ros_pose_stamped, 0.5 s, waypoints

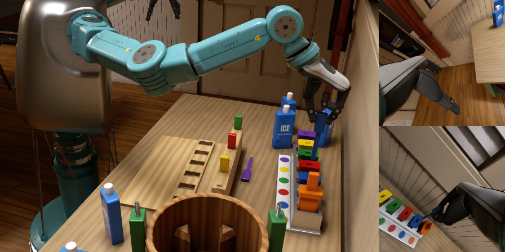R 545 -680 262, 0 0 -100, 86 -51 0, 9, tips 15 28 124, 16 60 125, 7 45 62. L 398 173 303, 0 0 -100, -100 0 0, 96, tips 15 12 123, 21 -106 124, 4 -106 125. Base. Camera 67 -1277 628, 26 84 -48, 96 -29 0
right_pose: {position: {x: 0.5452, y: -0.6801, z: 0.2618}, orientation: {x: 0.870, y: 0.493, z: -0.001, w: 0.001}}
right_gripper: {position: 0.0090}
right_thumb: {thumb_x: 0.0153, thumb_y: 0.0285, thumb_z: 0.1242}
right_index: {index_x: 0.0155, index_y: 0.0601, index_z: 0.1254}
right_middle: {middle_x: 0.0068, middle_y: 0.0447, middle_z: 0.0624}
left_pose: {position: {x: 0.3984, y: 0.1731, z: 0.3035}, orientation: {x: 0.707, y: -0.707, z: 0.000, w: 0.000}}
left_gripper: {position: 0.0960}
left_thumb: {thumb_x: 0.0152, thumb_y: 0.0120, thumb_z: 0.1231}
left_index: {index_x: 0.0212, index_y: -0.1057, index_z: 0.1242}
left_middle: {middle_x: 0.0041, middle_y: -0.1062, middle_z: 0.1253}
base: {forward: 0.0000, left: 0.0000, turn_left: 0.000}

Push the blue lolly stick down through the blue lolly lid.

right_pose: {position: {x: 0.5444, y: -0.6806, z: 0.1922}, orientation: {x: 0.870, y: 0.493, z: 0.008, w: 0.006}}
right_gripper: {position: 0.0000}
right_thumb: {thumb_x: 0.0163, thumb_y: 0.0413, thumb_z: 0.1208}
right_index: {index_x: 0.0175, index_y: 0.0474, index_z: 0.1213}
right_middle: {middle_x: 0.0067, middle_y: 0.0447, middle_z: 0.0623}
left_pose: {position: {x: 0.3981, y: 0.1728, z: 0.3037}, orientation: {x: 0.707, y: -0.707, z: 0.000, w: 0.000}}
